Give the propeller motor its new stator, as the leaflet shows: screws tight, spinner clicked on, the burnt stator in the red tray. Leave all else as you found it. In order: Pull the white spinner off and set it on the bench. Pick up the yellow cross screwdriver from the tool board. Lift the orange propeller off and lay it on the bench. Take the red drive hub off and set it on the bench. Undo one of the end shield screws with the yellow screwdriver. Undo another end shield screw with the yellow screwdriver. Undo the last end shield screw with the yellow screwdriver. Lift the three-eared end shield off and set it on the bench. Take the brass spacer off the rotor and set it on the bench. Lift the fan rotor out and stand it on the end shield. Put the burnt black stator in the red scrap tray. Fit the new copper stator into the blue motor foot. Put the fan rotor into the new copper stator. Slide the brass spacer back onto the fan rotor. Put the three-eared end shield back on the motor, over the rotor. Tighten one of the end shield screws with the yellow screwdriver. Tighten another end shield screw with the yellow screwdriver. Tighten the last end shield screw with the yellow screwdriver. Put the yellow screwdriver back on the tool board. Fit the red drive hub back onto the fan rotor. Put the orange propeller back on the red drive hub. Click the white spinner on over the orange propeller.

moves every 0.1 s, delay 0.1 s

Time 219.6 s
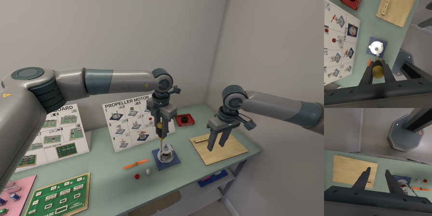C535 R563622345500600500406500465056e640563310 L500610354500600499580500440029e420536323

L498499499500421500500e505486498
L498499499500421500500
L499498498500422500500
L498498498500422500500
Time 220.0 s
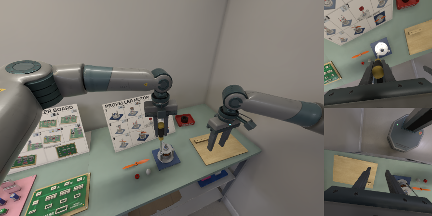C535 R563622345500600500406500465056e640563310 L499610354500600500597500523029e421531322

L499498497500421500500
L498499498500421500500
L499500498500430500500
L499503498500453500500
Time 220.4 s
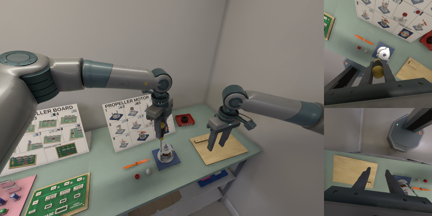C535 R563622345500600500406500465056e640563310 L499610354500600500545500589029e422526321

L499505498500475500500
hold
hold
L499501499
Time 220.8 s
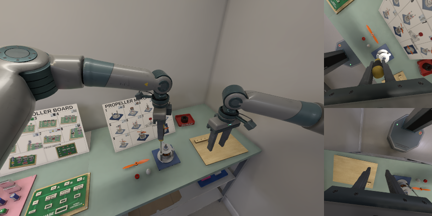C535 R563622345500600500406500465056e640563311 L499611354500600500506500600029e422524321

hold
hold
L499501499500525500500
L499501500500549500500
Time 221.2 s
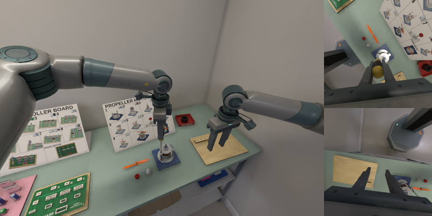C535 R563622345500600500406500465056e640563311 L499611354500600500506500600029e423524321

L499501500500568500500
L499501500500576500500
L499501500500579500500
L499501499500580499500
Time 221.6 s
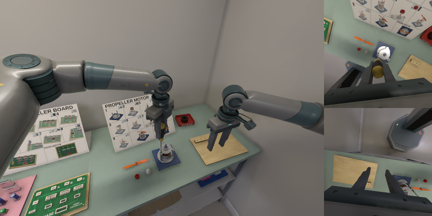C535 R563622345500600500406500465056e640563311 L499611354500600499569501572029e422528322

L499501499500580499500
L499501499501580499500e499514503
L499501499501580499500
L500501499501580499500
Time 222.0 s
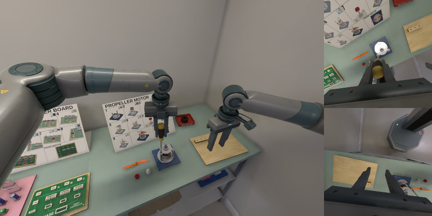C535 R563622345500600500406500465056e640563311 L499611354500600499600500493029e421533323

L500501499501580500500
L500501499500580500500
L500501499500580500500
L499501499500579499500
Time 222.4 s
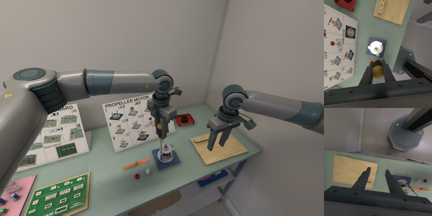C535 R563622345500600500406500465056e640563311 L500611354499600499559500419029e421537324

L499501498500579499500
L499501498500578499500
L499501498500577499500e499509501
L499501498500576499500
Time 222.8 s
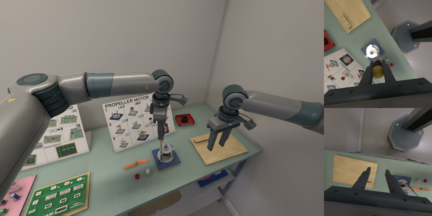C535 R563622345500600500406500465056e640563311 L500611354499600499477499403029e420540324

L499501498500576499500
L499501498500576499500
L499501498500576499500
L499501498500576499500
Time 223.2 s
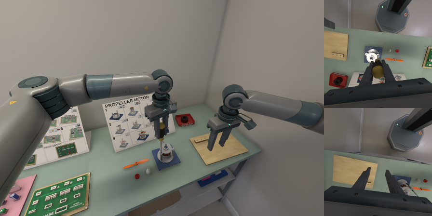C535 R563622345500600500406500465056e640563311 L499611354500600500413500451029e420542324

L499499498500562500500
L499496498500540500500
L499494499500505500500
L500494499500470500500
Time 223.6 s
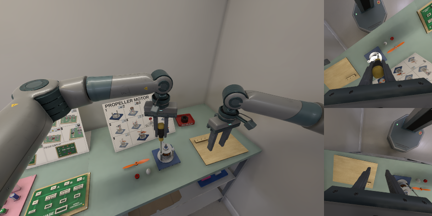C535 R563622345500600500406500465056e640563310 L499611354500600500401500510029e419544324

L500495499500445500500e501492499
L500498499501432500500e501491499
L500498499501428500500
L500499499500426500500
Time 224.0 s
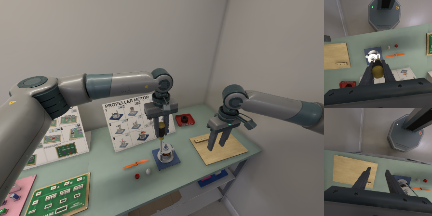C535 R563622345500600500406500465056e640563311 L499610354500600500410500456029e420542324

L500499499500425499500
L499499499500423499500
L499499499500422500500
L499498499500422500500
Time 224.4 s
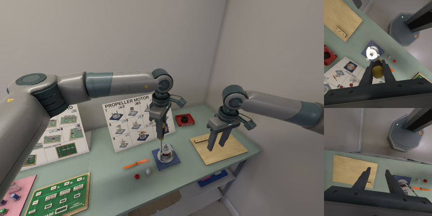C535 R563622345500600500406500465056e640563310 L500610354500600500473500404029e420540324

L499498499500422500500e504488499
L499499499500422500500
L498499499500421500500
L498499499500421500500
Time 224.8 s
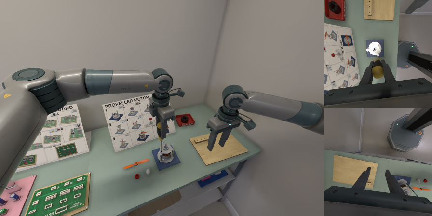C535 R563622345500600500406500465056e640564310 L500610354500600499556500417029e420537323

L498499499500421500500
L498498499500421500500
L498498499500421501500
L499498498500421501500
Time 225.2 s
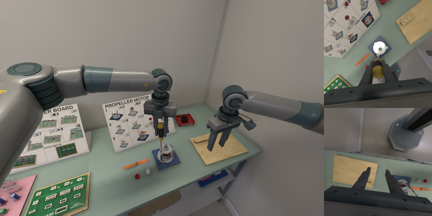C535 R563622345500600500406500465056e640563310 L499610354500600499600499490029e420533323

L499499498500421501500e506485497
L499499498500421500500
L498499498500422500500
L498498498500422500500
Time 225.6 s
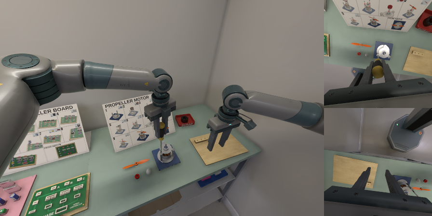C535 R563622345500600500406500465056e640563310 L499610354500600500571500570029e422528322

L498500498500430500500
L499503498500452500500
L499505498
hold
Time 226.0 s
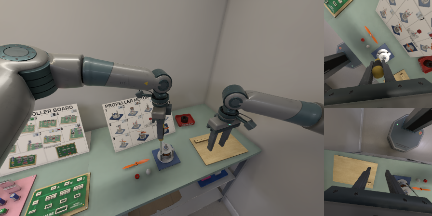C535 R563622345500600500406500465056e640563311 L499611354500600500510500600029e423523321

L499502499
hold
hold
L499501499500524500500
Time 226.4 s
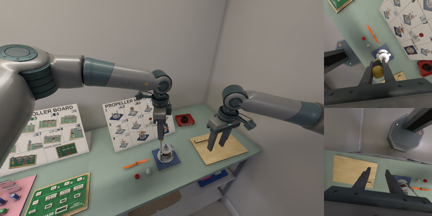C535 R563622345500600500406500465056e640563311 L499611354501600500505500600029e423523321

L499501499500549500500
L499501499500568500500
L499501499500576500500e497517504
L499501499500578500500
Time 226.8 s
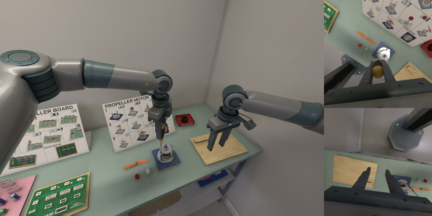C535 R563622345500600500406500465056e640563311 L499611354500600499552501585029e422526321

L499501500500580499500
L499501500500580499500
L499501499500580499500
L500501499501580499500
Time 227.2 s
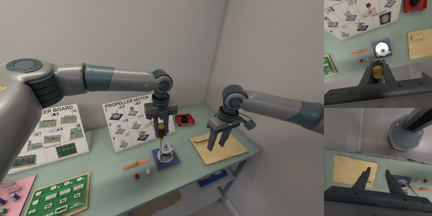C535 R563622345500600500406500465056e640563311 L499611355500600499599500515029e421531323

L500501499501580499500
L500501499501580499500
L500501499500580499500e499512502
L500501499500580499500
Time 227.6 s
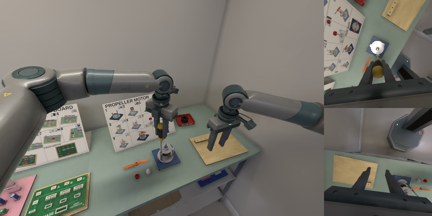C535 R563622345500600500406500465056e640563311 L500611354499600499575500434029e421536324

L500501499500580499500
L500501498501580499500
L499501498501580499500
L499501498500579499500
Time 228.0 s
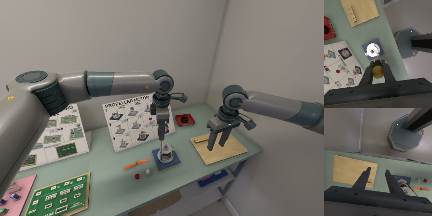C535 R563622345500600500406500465056e640563311 L500611354499600499498499400029e421539324

L499501498500577499500
L499501498500576499500
L499501498500576499500
L499501498500576499500
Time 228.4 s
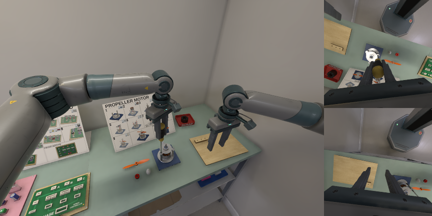C535 R563622345500600500406500465056e640563311 L499611354499600500424499435029e420542324

L499501498500576499500e500507501
L499499499500560500500
L499495499
L499494499500501500500
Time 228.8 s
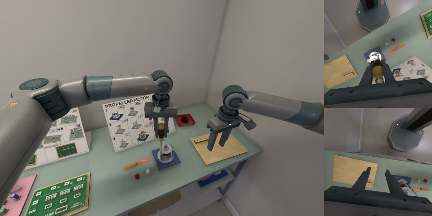C535 R563622345500600500406500465056e640563311 L499612354500600500400500505029e420544324

L500494499500467500500
L500496498500443500500
L500498498500432500500
L500498499500428500500
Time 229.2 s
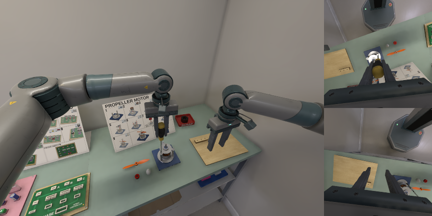C535 R563622345500600500406500465056e640563310 L499610354499600500404499472029e420543324

L500499499500426500500
L500499499501425500500
L499499499501423500500
L499498499501422500500e503490499
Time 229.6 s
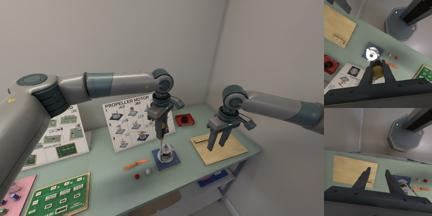C535 R563622345500600500406500465056e640563310 L500610354499600500455499411029e420541324

L499498500500422500500
L499499500500422499500
L498499500500421500500
L498499499501421500500e502487498
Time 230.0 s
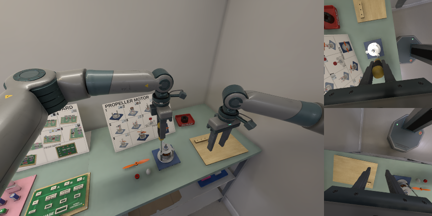C535 R563622345500600500406500465056e640563311 L500610354500600499539500408029e421537324

L498499499500421500500
L498499498500421500500
L498498499500421500500
L498498498500421500500
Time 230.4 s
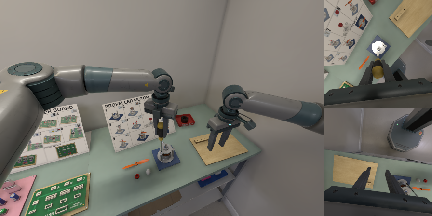C535 R563622345500600500406500465056e640563311 L499610354500600499596500471029e421533323

L499499498500422500500
L499499498500422500500
L499499498500421500500e507482496
L498498498500421501500
